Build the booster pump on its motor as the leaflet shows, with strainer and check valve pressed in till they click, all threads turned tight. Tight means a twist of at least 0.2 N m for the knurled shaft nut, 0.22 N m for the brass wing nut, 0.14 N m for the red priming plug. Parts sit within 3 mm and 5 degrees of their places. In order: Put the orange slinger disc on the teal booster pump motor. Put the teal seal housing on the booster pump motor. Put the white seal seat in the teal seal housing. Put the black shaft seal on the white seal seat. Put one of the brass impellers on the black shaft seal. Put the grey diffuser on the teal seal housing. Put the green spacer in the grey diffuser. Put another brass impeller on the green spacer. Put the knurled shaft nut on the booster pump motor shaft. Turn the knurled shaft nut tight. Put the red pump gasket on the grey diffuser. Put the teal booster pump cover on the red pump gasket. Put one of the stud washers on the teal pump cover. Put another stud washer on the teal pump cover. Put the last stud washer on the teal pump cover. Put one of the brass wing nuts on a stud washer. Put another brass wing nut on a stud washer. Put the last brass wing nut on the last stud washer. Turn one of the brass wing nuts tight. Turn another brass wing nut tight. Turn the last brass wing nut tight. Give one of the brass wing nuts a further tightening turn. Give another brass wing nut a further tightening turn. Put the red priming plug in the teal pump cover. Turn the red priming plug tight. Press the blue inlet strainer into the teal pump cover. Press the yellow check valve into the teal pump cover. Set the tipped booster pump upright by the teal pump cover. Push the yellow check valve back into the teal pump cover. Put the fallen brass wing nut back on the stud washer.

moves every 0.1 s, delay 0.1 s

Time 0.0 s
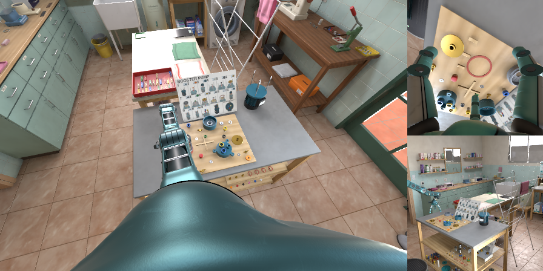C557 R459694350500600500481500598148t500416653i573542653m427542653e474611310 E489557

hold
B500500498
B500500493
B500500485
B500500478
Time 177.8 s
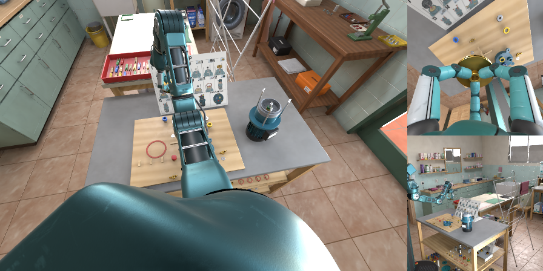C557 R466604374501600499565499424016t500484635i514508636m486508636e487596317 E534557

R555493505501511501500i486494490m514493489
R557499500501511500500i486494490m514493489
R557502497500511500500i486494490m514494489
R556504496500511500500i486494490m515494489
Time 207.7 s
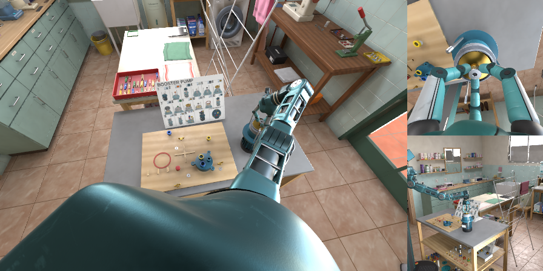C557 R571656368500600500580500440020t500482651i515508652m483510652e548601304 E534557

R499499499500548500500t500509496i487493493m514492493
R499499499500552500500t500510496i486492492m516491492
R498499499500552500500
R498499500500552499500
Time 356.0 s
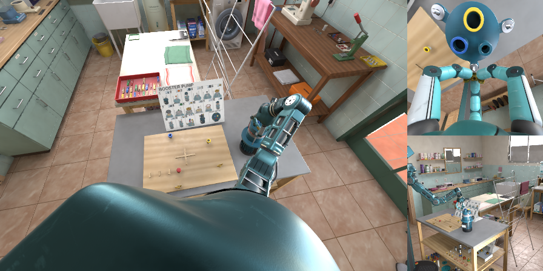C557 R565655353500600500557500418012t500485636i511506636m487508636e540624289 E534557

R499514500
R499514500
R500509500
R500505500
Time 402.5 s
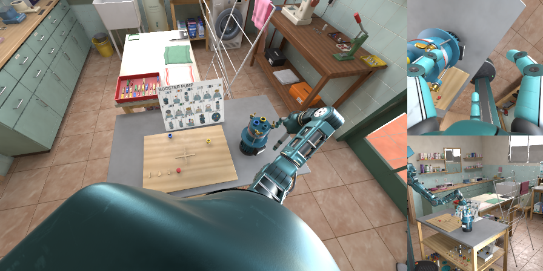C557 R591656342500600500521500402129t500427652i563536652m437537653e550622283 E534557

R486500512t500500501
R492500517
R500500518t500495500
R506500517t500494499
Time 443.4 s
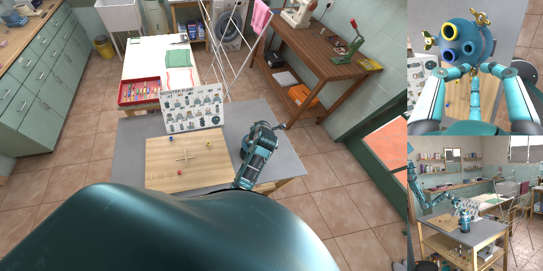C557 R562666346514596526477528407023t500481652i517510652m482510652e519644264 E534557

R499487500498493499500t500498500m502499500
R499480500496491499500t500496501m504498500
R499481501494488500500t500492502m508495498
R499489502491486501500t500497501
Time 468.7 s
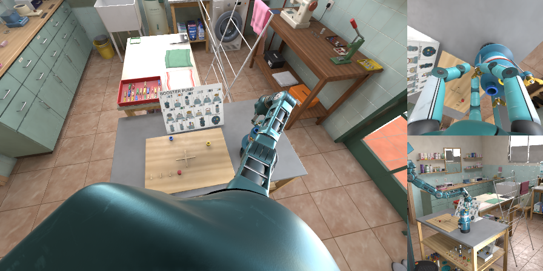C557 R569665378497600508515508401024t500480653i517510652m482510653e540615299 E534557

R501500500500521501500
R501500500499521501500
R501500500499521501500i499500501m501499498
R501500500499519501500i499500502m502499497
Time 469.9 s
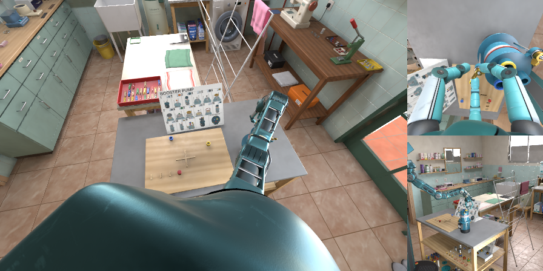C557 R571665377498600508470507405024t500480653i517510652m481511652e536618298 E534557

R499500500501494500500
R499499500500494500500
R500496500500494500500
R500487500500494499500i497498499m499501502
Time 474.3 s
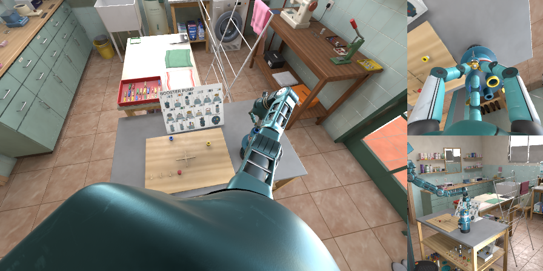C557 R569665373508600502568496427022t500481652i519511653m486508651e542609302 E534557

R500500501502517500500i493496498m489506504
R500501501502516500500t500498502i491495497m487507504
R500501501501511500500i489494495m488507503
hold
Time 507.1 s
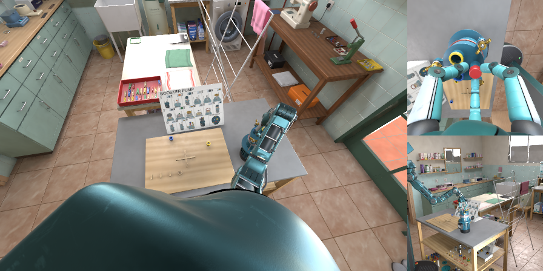C557 R573662352500600500464500407029t500476652i518510651m479512652e534631285 E534557

R499489499i502501501m500500501
R496479496t500499500i502501501
R483482484500496501500i502501501
R468493472500493501500
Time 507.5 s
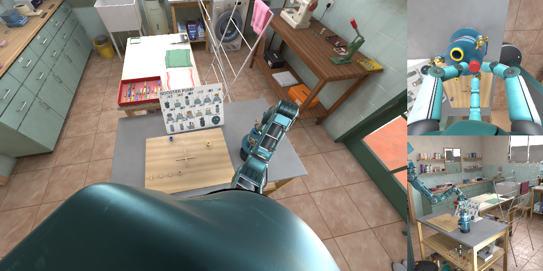C557 R571656351501600501465501406030t500476652i520511652m479512652e534630285 E534557

R459504464499491500500
R457510464499490500500
R457516466499490500500
R458519468499491501500
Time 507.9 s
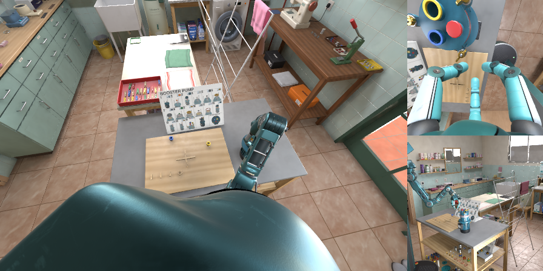C557 R555658337501600501478501403031t500475652i521512652m479512652e526639275 E534557

R458522470499490501500
R457524474499490501500
R456526479500490501500
R455529485500491500500
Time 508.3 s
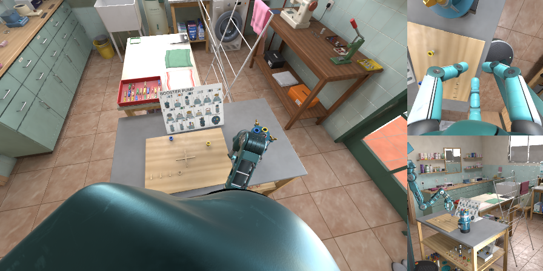C557 R536667325500600500492500400032t500475652i521512652m479512652e514646259 E534557

R457533495500491500500
R459536505500491501500
R463537515500492501500
R465537522500492501500
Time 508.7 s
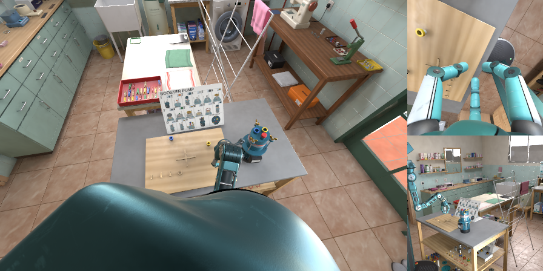C557 R518682324500600500505500400032t500475652i521512652m479512652e507649247 E534557

R465535526500491501500
R463530525500489500500
R458516523501487500500
R453499522501486501500
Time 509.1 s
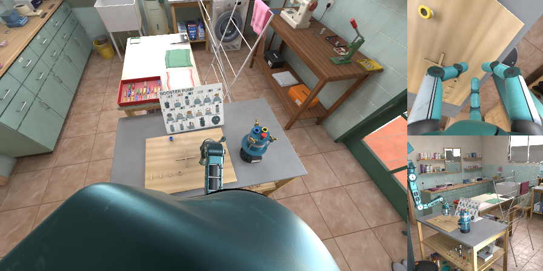C557 R503695333501600499520499402032t500475652i521512652m479512652e505648251 E534557

R454486525501488501500
R457481529501490501500
R460479533500492501500
R461478534500493501500
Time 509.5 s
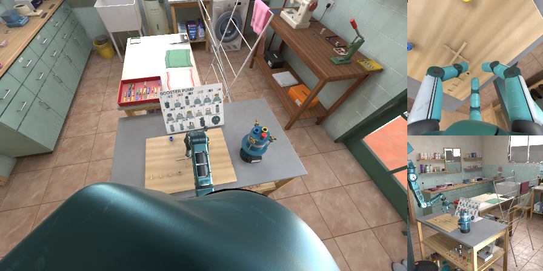C557 R484690345500600500536500407032t500475652i521512652m479512652e502646263 E534557

R462477535500493500500
R463477535500493500500
R464477536501494501500
R465477536501495501500
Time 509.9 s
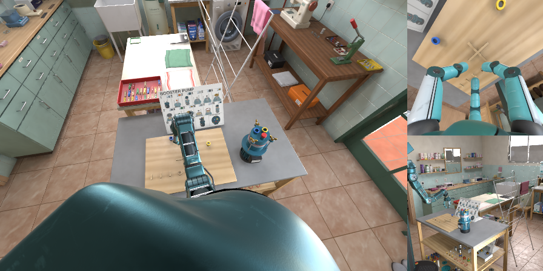C557 R467680360501600499545499411032t500475652i521512652m479512652e494638280 E534557

R464477537500495500500
R465477537500494500500
R466478535501494501500
R468479533501495501500
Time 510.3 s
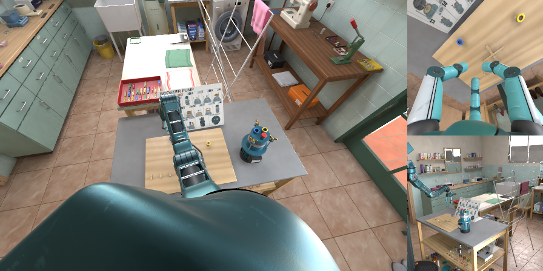C557 R452671375501600499553499415032t500475652i521512652m479512652e485624297 E534557

R475483527501496500500
R482488519
R491495509501499501500
hold
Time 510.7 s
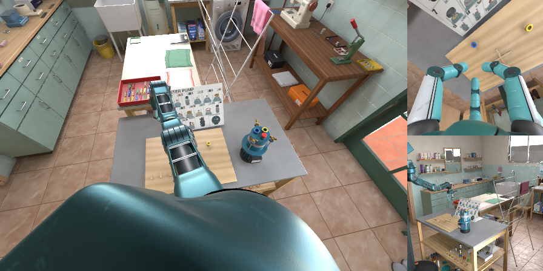C557 R442665385501600499557499418032t500475652i521512652m479512652e477606309 E534557

R501500500
R501500500500500500500
hold
hold
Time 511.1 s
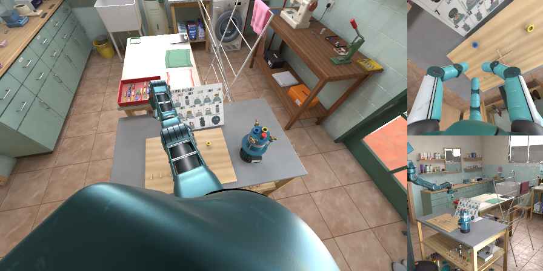C557 R442664385500600500557500418032t500475652i521512652m479512652e477604310 E534557

hold
R500503500
R500507500e500508500
R500512500e500515500
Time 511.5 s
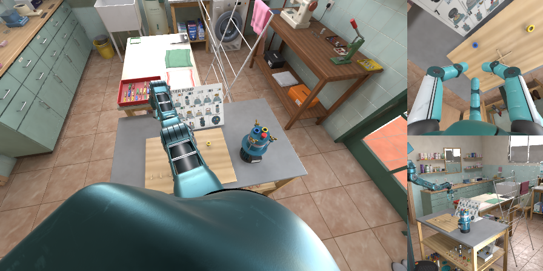C557 R442665386500600500557500418032t500475652i521512652m479512652e477604310 E534557

R501518500e500521499
R500522500e500522500
R500527500e500523500
R500529500e500522500
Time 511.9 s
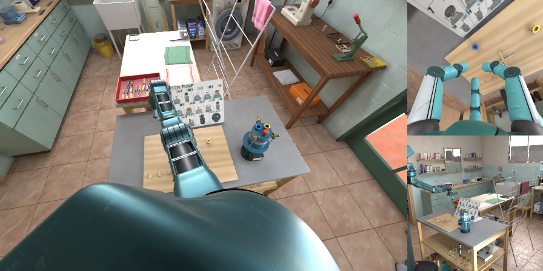C557 R442665385500600500557500418032t500475652i521512652m479512652e477603310 E534557

R500525500e500522500
R500522500e500522500
R500521500e500523500
R500523500e500523500
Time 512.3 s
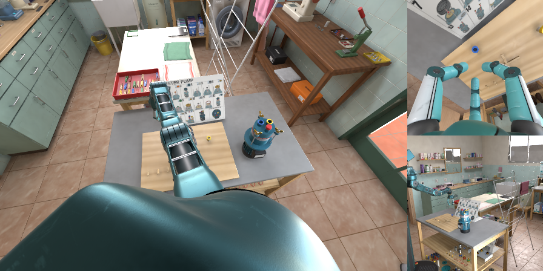C557 R442666386500600500557500418032t500475652i521512652m479512652e477603310 E534557

R500523500e500523500
R500523500e500523500
R501522500e500523500
R501522500e500523500
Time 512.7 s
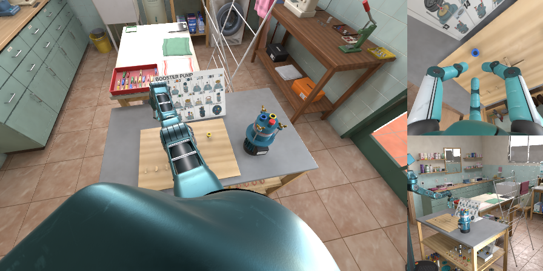C557 R442666386500600500557500418032t500475652i521512652m479512652e477603310 E534557

R500523500e500523500
R500523500e500523500
R500522500e500523500
R500522500e500523500
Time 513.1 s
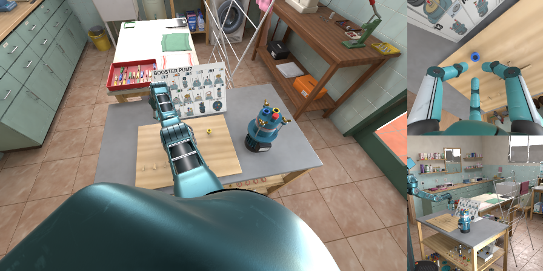C557 R442666386500600500557500418032t500475652i521512652m479512652e477603310 E534557

R500523499e500523499
R500521499e500522499
R500518500e500521500
R500515500e500522500
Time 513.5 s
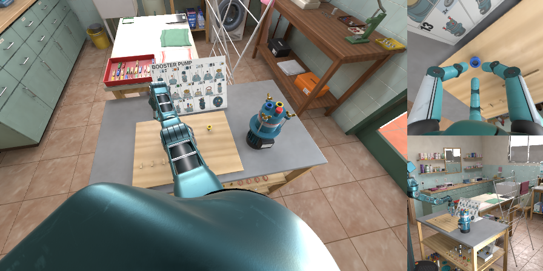C557 R442666385500600500557500418032t500475652i521512652m479512652e477603310 E534557

R500509500e500516500
R500504500
hold
hold
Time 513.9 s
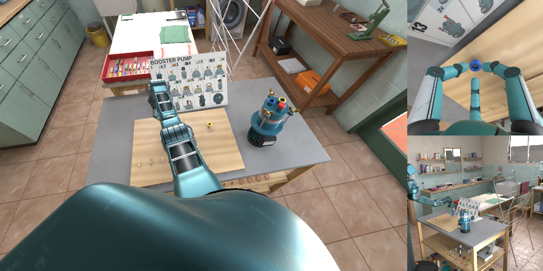C557 R442664386500600500557500418032t500475652i521512652m479512652e477604310 E534557

hold
hold
R501508500t500495500i505503500m495503500
R501514500
R501515500t500496500
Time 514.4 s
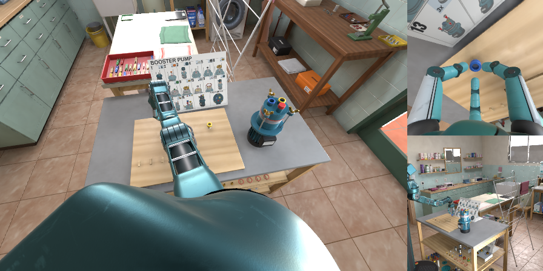C557 R442666385500600500557500418033t500475652i521512652m479512652e477604310 E534557

R500511500
R500506500
hold
hold
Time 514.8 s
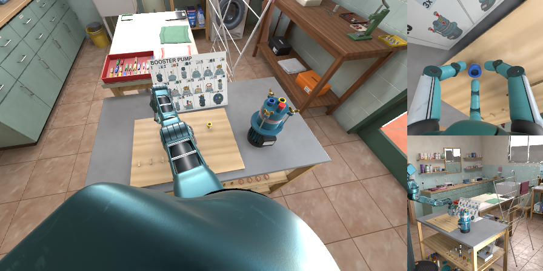C557 R442670385500600500557500418042t500471652i525515652m475515653e477603310 E534557

Rt500503500i498499500m503499500
Rt500505500i496498500m504497500
Rt500505500
Rt500505500i496498500m504497500
Rt500505500i496498500m504497500
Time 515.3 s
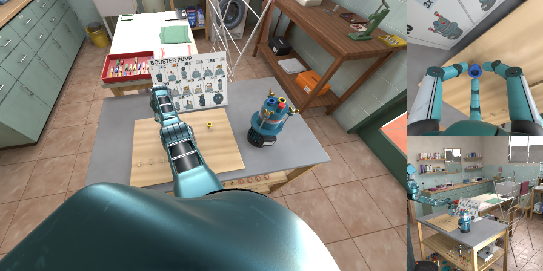C557 R442670386500600500557500418034t500476652i522513652m478513653e477603310 E534557

Rt500505500i496498500m504497500
Rt500505500i496498500m505497500
Rt500505500i496498500m505497500
Rt500500499i496497500m500500499
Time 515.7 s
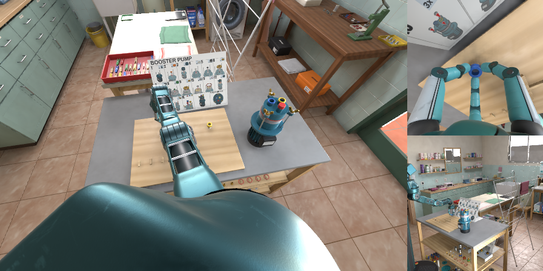C557 R442670386500600500557500418025t500481653i519511653m482511653e477603310 E534557

Rt500506497i493496497m508495496
Rt500516492i481489489m520488488
Rt500520490i477487485m525486485
hold
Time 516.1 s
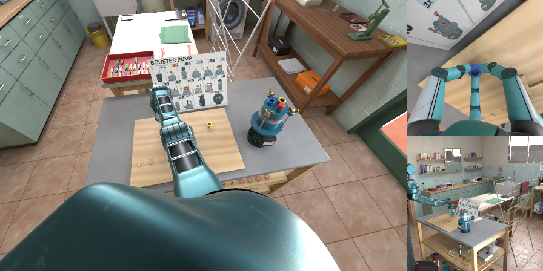C557 R442670385500600500557500418021t500482652i517510652m483510652e477603310 E534557

hold
R500498499
R500492500i479488487m522487486e500493499
R500483500e500484500
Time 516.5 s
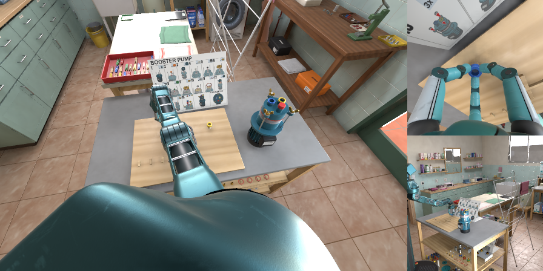C557 R442670385500600500557500418021t500482652i516509652m484509652e477604310 E534557

R500475500e500480499
R500475499e501481499
R500478499e500481499
R500480500e500480500
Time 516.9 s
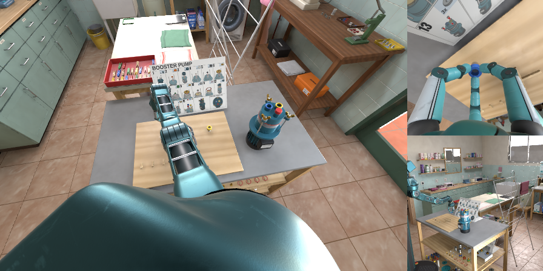C557 R442669385500600500557500418021t500482652i516509652m484509652e477605310 E534557

R501482500e500480500
R501485500e500478501
Re500484501
R500498500
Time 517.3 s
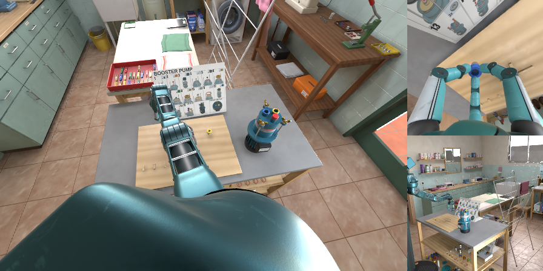C557 R442670385500600500557500418021t500482652i516509652m484509652e477605310 E534557

hold
Rm522486486
Ri479487486m522486486
R501499500m522486486
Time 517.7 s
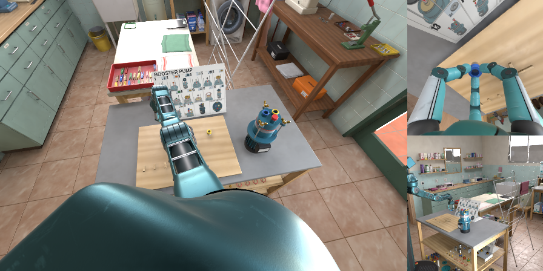C557 R442671385500600500557500418021t500482652i516509652m484509652e477603310 E534557

R510495498500501500500m522486486
R522490495500502500500i480487487m522486486
R534484493500503500500t500520490i478486486m523485485
R543479492500504500500t500523488i475485483m526483482
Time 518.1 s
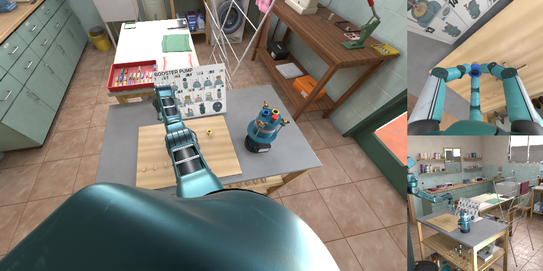C557 R448668384500600500555500417021t500482652i516509652m484509652e480609308 E534557

R547477490500505500500t500525486i473483480m529481479
R548476490499505500500t500526485i471482479m530481478
R549476490499504500500i471482479m529481478
R549477491499504499500i472482479m529481478
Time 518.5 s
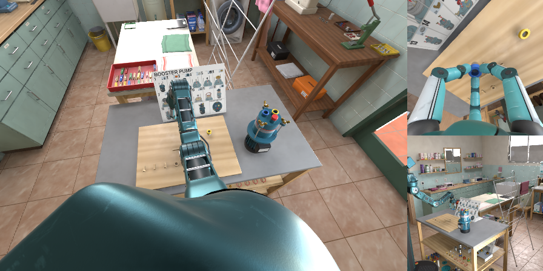C557 R468658380499600501549501413020t500482652i516509651m484509652e490619303 E534557

R549478491499505499500i472482479m529481478
R549477491499505500500i472482479m529481478
R549477490499505500500i472482479m529481478
R550477491499505500500i472482479m529481478
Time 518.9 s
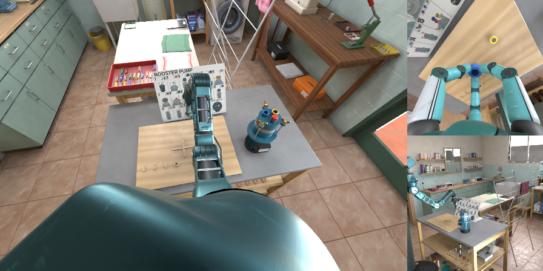C557 R489648376499600501543501410020t500482652i516509651m484509652e499622302 E534557

R549477491499506500500i472482479m529480478
R549477491499506499500i472482479m529480478
R548477491500505499500t500524486i475483482m526482481
R548476491500505500500t500523487i476484483m525482482
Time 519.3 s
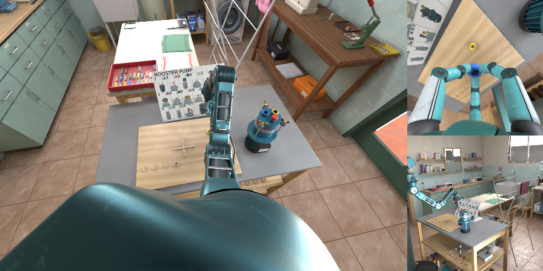C557 R510638372500600500536500407020t500482652i516509651m484509652e510621303 E534557

R548475491499506500500t500519490i481487488m520485487
R548475491499506500500i481486488m520484487
R548475491500505500500i481486487m520484486
R548476490500505500500i481486487m520484486
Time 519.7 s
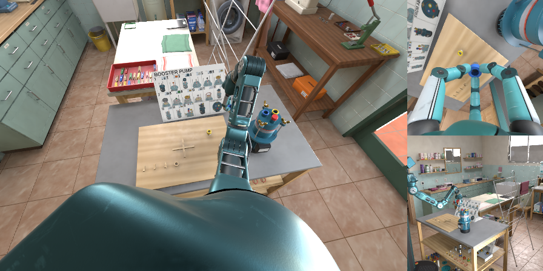C557 R530628369499600500528500404020t500481652i516509652m484509652e521617305 E534557

R549479490499506499500i481486487m520484486
R550482490499506499500i481486487m520484486
R550488490500506500500i481486487m520484486
R547495490500506500500i481486487m520484486
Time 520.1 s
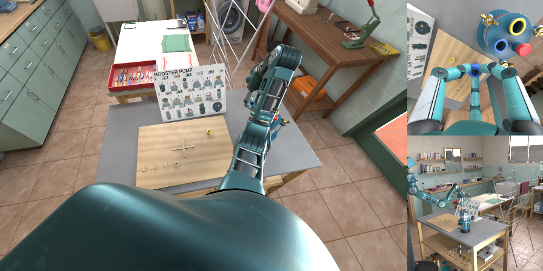C557 R551620365500600500520500402020t500482652i516509652m484509652e534610306 E534557

R538499492500505499500i481486488m520484487
R527501495500503499500i481486488m520484487
R513501498i481486487m520484486
R504500499500501500500i481486487m520483486
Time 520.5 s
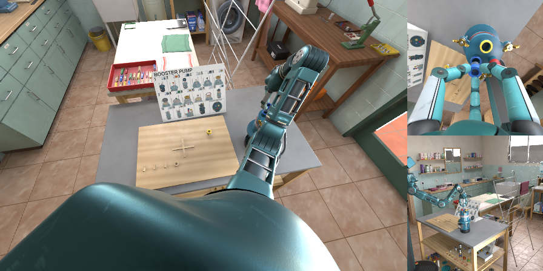C557 R566619362500600500514500401021t500482652i516509652m484509652e543607304 E534557

R500500500i481486487m520483486
Ri481485488m520483487
Ri481485488m519483487
R500504500i481485487m519483486
R499507500i481485487m519483486
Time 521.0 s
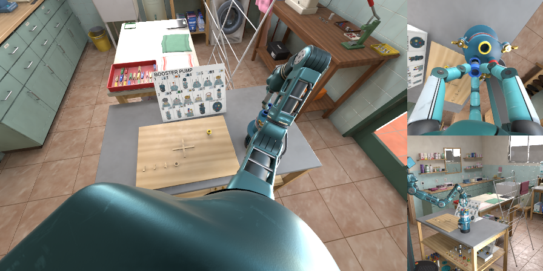C557 R566619362500600500513500401021t500482652i516509652m484509652e544607303 E534557

R499509500i481485487m519483486
R500507500i481485487m519483486
R500505500t500520490i481485488m519483487
Ri481485488m519483487
